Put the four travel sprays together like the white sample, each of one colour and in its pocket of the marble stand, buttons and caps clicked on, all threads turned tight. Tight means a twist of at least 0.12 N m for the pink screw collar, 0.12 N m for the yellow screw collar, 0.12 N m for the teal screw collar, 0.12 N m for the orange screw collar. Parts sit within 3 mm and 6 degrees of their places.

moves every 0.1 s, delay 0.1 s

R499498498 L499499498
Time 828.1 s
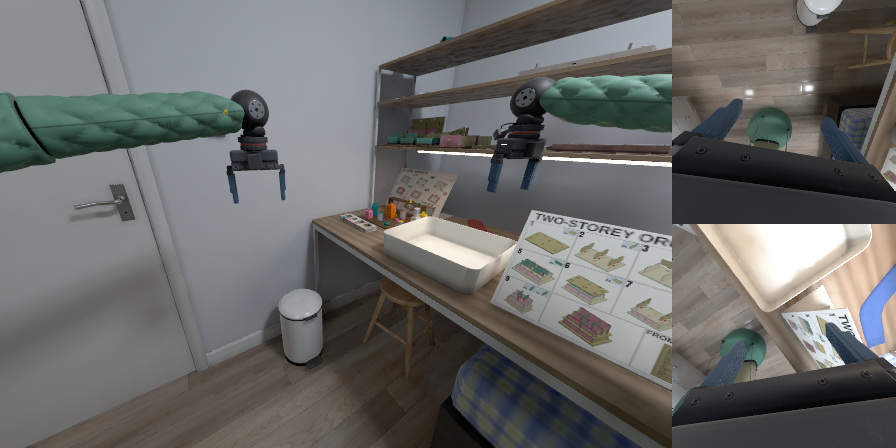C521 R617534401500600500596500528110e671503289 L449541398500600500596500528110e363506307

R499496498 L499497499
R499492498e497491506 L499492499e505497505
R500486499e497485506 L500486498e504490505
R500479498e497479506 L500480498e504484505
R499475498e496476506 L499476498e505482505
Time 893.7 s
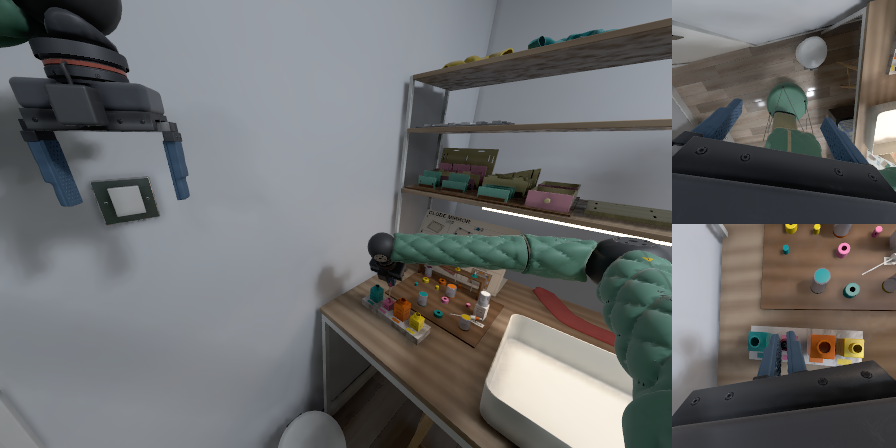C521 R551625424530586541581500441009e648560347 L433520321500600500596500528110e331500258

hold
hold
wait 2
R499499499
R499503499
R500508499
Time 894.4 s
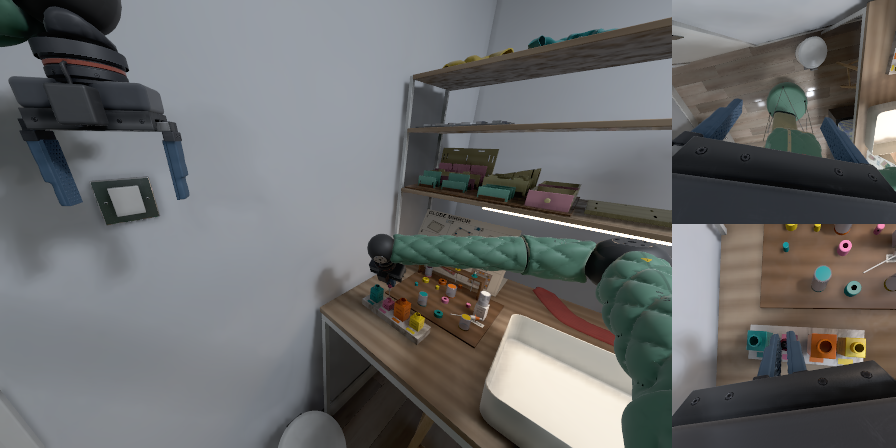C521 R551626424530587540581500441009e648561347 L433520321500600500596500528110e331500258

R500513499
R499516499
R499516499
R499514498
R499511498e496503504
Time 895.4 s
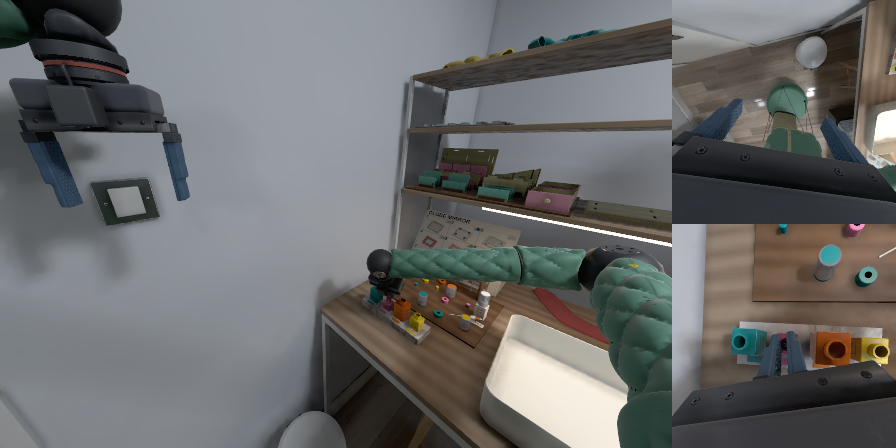C521 R551638424530587540581500441009e647565348 L433520321500600500596500528110e330500258

R500500499
R500502499501500500510
hold
R499499498500500500500
hold
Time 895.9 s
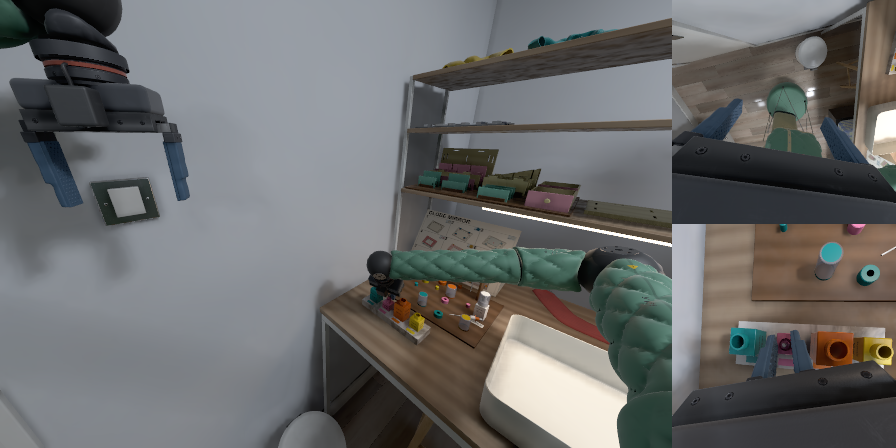C521 R551640424529586541581500441019e647566348 L433520321500600500596500528110e331500258

hold
hold
R507496509
R516492519
R527484523501500499500
R537478522502500498505e512493490
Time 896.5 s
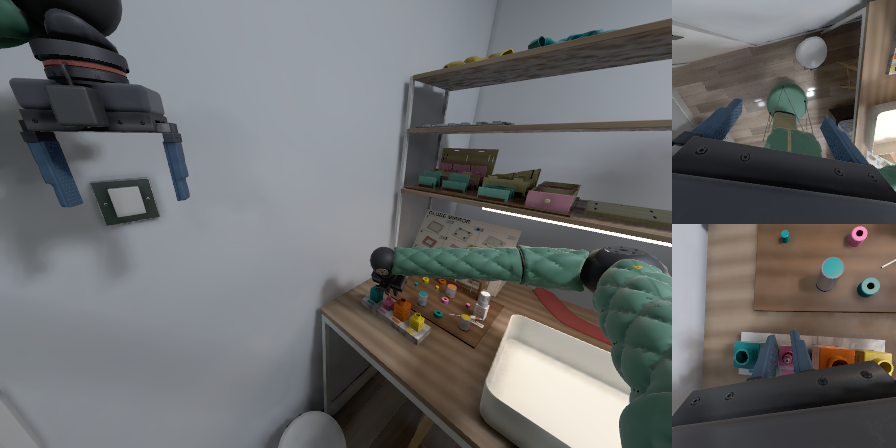C521 R556638429530586541581500441019e648565347 L433520321500600500596500528110e331500258

R547478521504500498500e516491484
R553481521505500497500
R554485520505499497500
R556485522504499496500
R557486522504500496500e515497482
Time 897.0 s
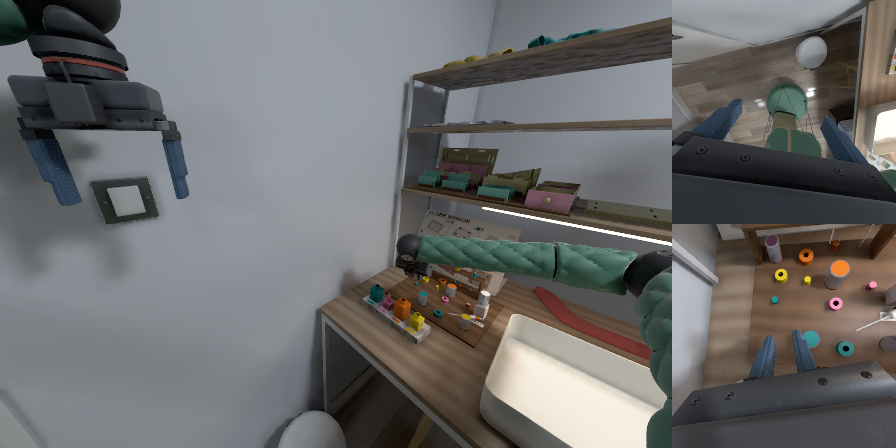C521 R582628441533582547581500442024e658562337 L433520321500600500596500528110e330500258

R555486521505500497500
R556485521505500497500
R555486520505500496500
R556486521505500496500e507499490
R554487520505499497500
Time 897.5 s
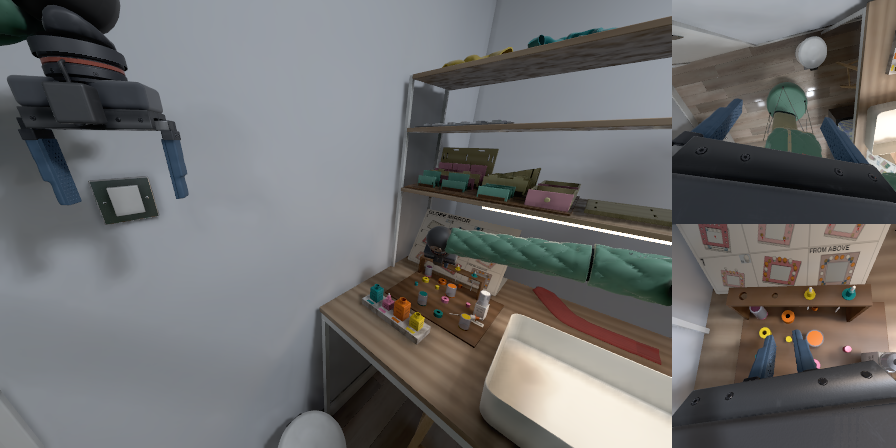C521 R612622454538576553581500442024e667562326 L433520321500600500596500528110e330500258

R550489518505499497500
R543494516504500497500
R525503509
R509512503501500499500
R500510499
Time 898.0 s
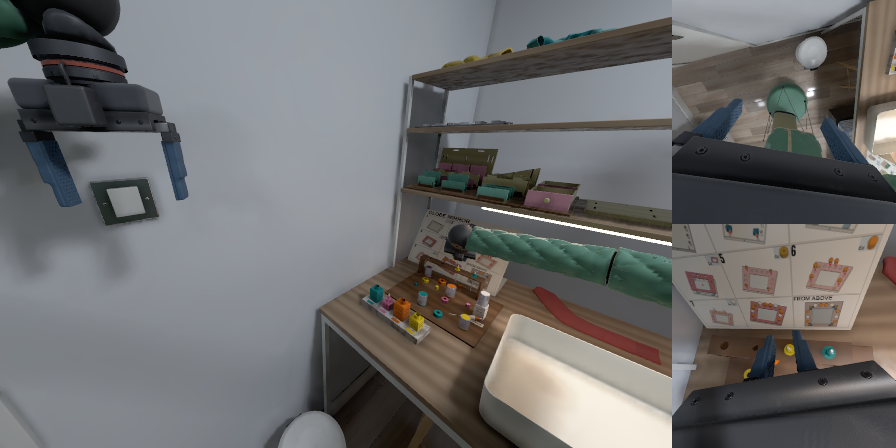C521 R633621462540571557582500442024e671563320 L433520321500600500596500528110e330500258

R499503498
R499499498
hold
hold
hold
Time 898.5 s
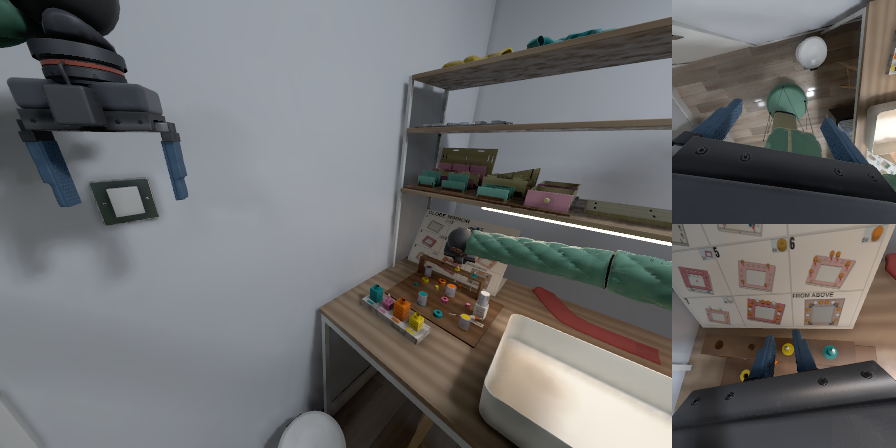C521 R633624462541571558582500443024e671563320 L433520321500600500596500528110e330500258

R499505499
R498513499
R499516499e495502509
R499513498e495500508
R499505499
R499500499
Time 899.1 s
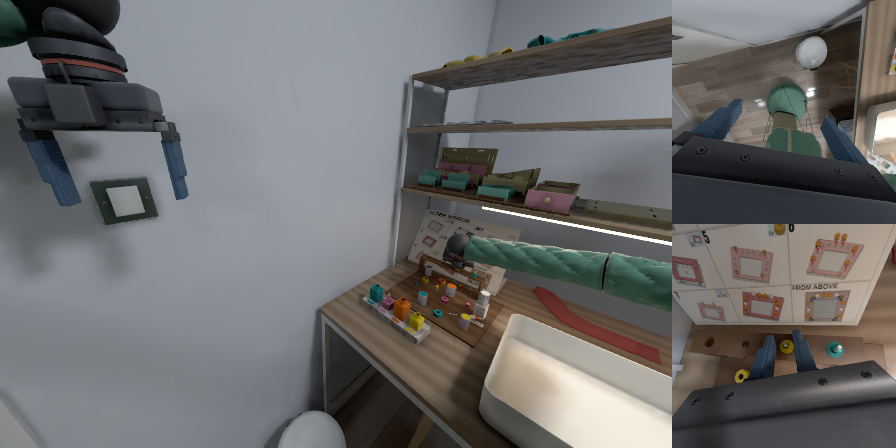C521 R632630462541571558582500442024e670564321 L433520321500600500596500528110e330500257

hold
R500498498500500500482
hold
hold
R499498499
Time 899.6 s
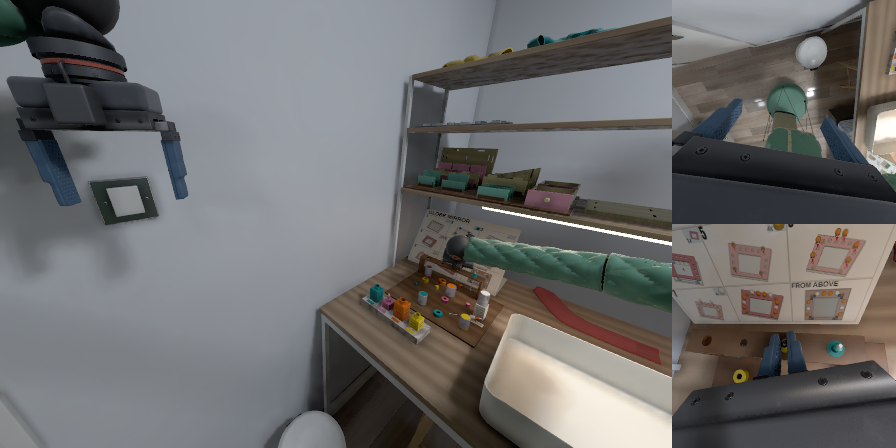C521 R632631462541571558582500443009e670564321 L433520321500600500596500528110e330500258

hold
R499498499500500500496
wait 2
R499485499
R499470499
R499453498
R497444496
R485450484
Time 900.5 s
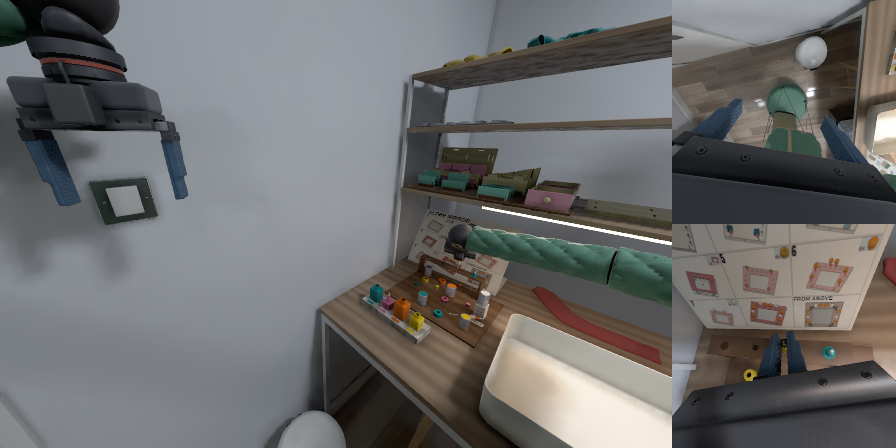C521 R632617462540571558582500443009e671562320 L433520321500600500596500528110e330500257

R471462471e502492496
R460479462e501494498
R456492457e499498501
R455501456500501500500e499502502
R454504455e497502505
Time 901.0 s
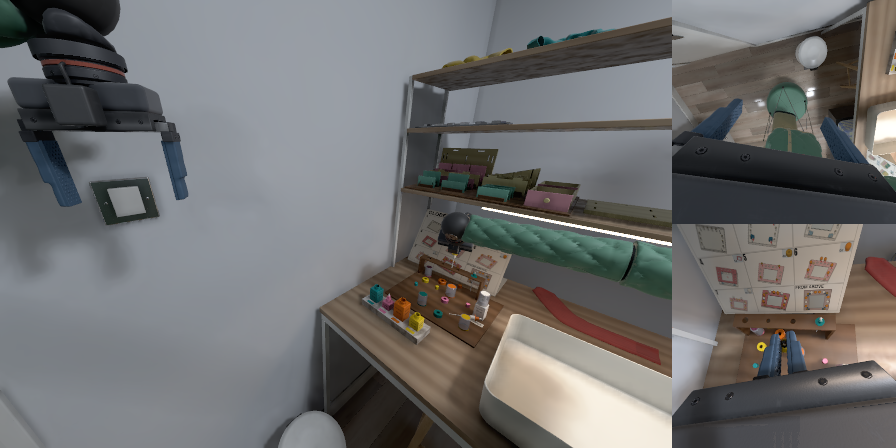C521 R615604445541571558582500443009e674559316 L433520321500600500596500528110e330500258

R454504455e495501508
R453504454e492498511
R453505455
R453505455
R454506455499501500500
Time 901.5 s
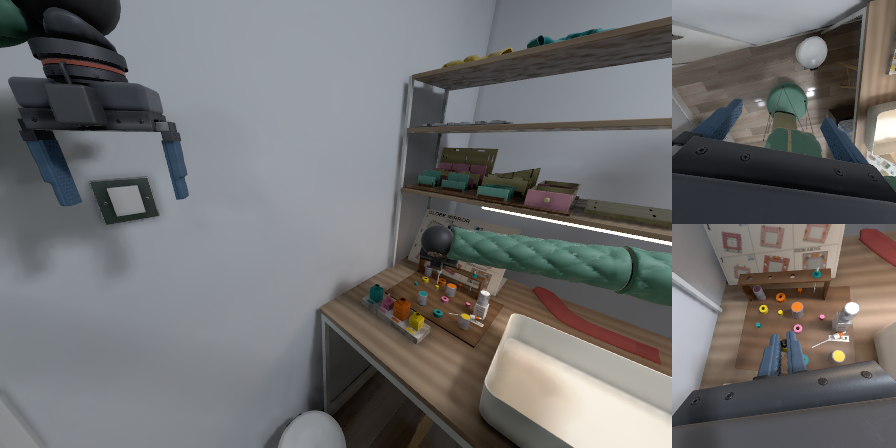C521 R591606422541570558582500442009e673559318 L433520321500600500596500528110e330500258

R454508456
R458513460500501500500e482500526
R463518464e482502525
R478521478e488504517
R492522491e493506510
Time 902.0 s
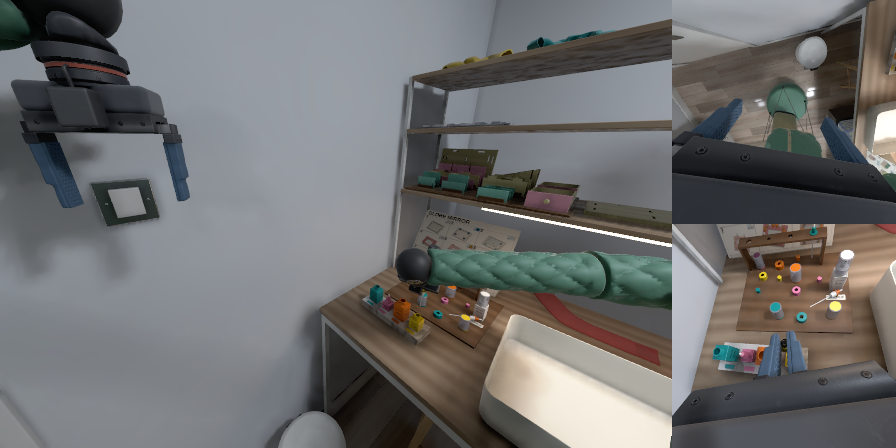C521 R570614401542570558581500441009e666560328 L433520322500600500596500528110e330500258

R499513498
R500504499
hold
R499498499
hold
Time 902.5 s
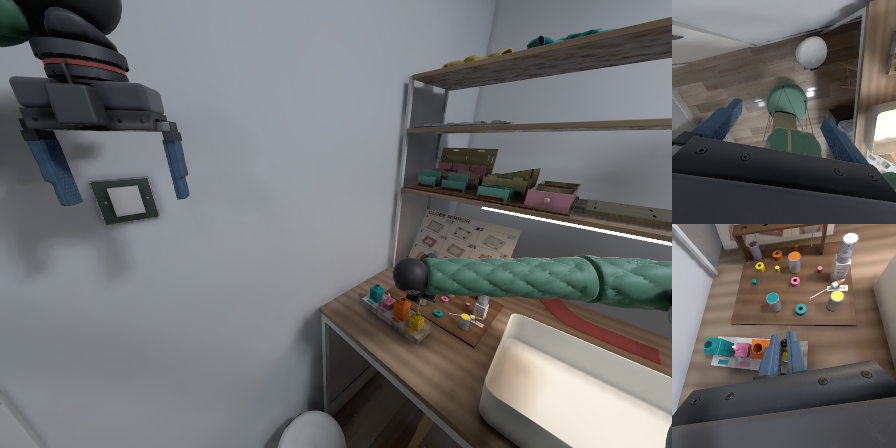C521 R569619400542571557581500441009e665561329 L433520321500600500596500528110e330500258

hold
R499499499
R500500499
R500504499
R499509499
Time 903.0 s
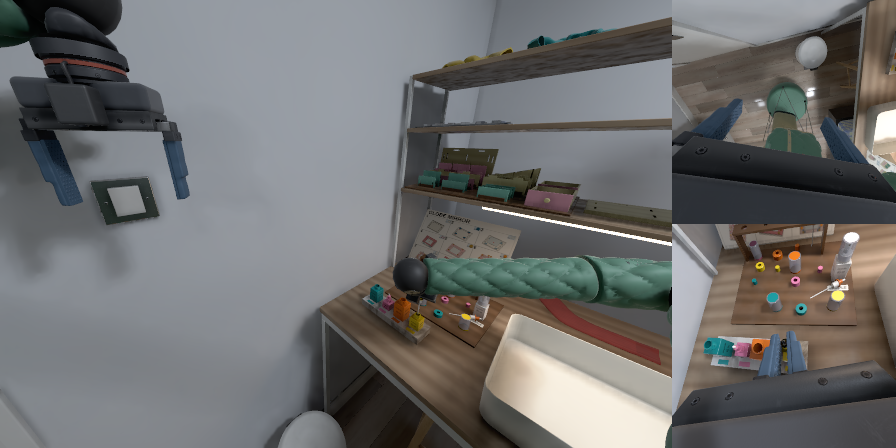C521 R570619401542571557581500441009e665561329 L433520321500600500596500528110e330500258

R499517499
R499522499
R499522499
R499518499
R500514498
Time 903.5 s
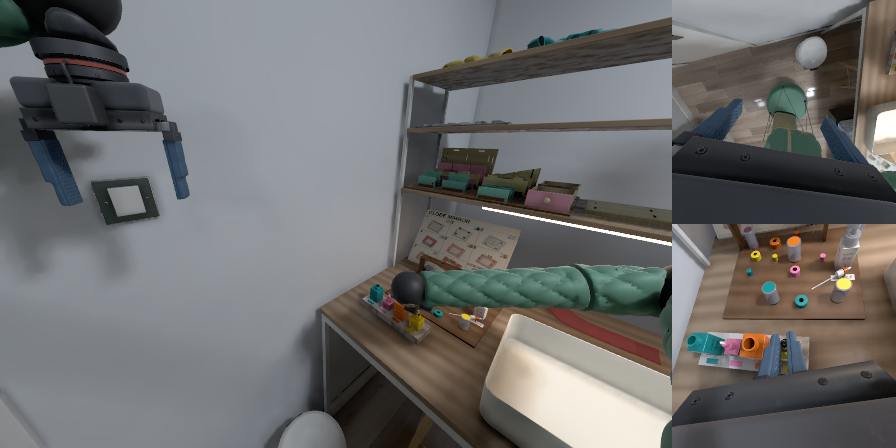C521 R569630401542571557581500441009e664565331 L433520321500600500596500528110e330500258

R500512498
R500506499
R499501499e496499505
Re496497505
hold
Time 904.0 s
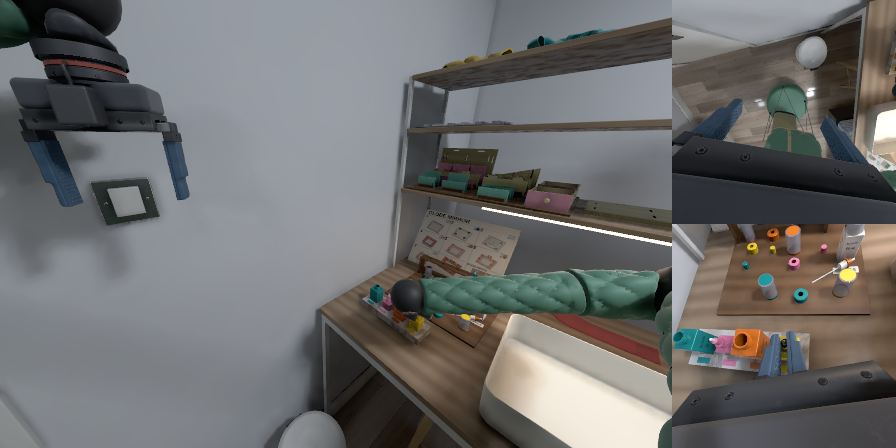C521 R569635401542571557581500441009e663567331 L433520321500600500596500528110e330501258

hold
R500500499
R500502499500500500510
hold
hold
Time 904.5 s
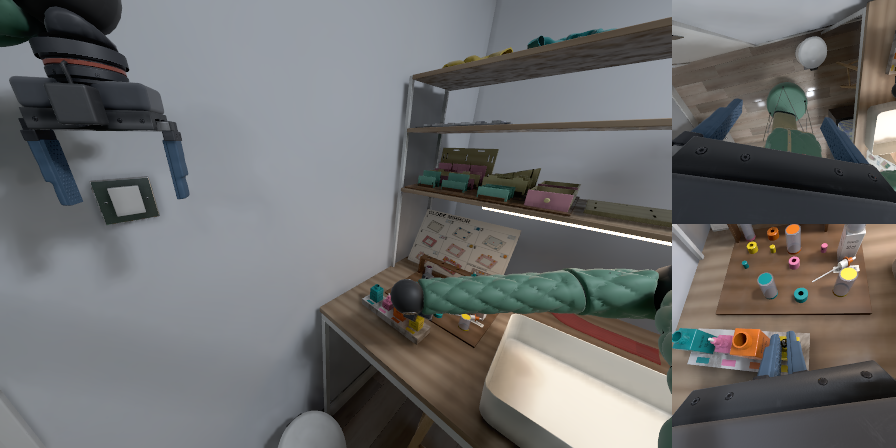C521 R569635401542571557581500441018e663566331 L433520321500600500596500528110e330500258

hold
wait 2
R507497508
R515494518
R525486524
R534479527500500500505
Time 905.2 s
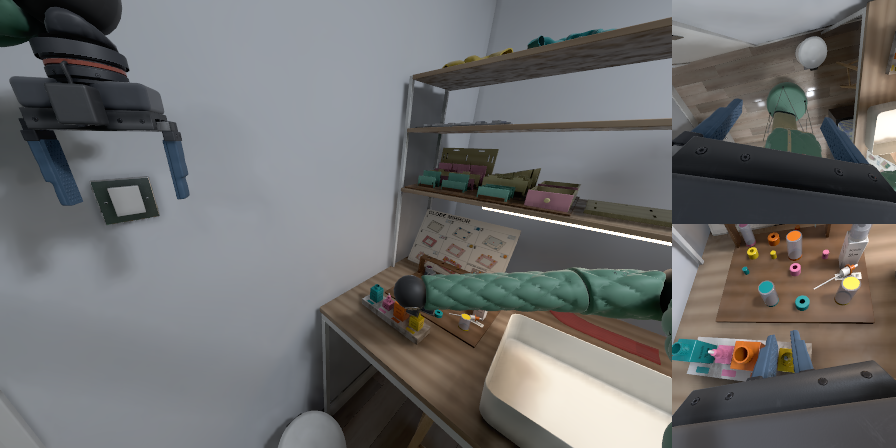C521 R574634406542571557581500441019e664566330 L433520321500600500596500528110e331500258

R541479527e516493479
R547483528e516495477
R549486529501499500500e515497479
R550489529
R549488529
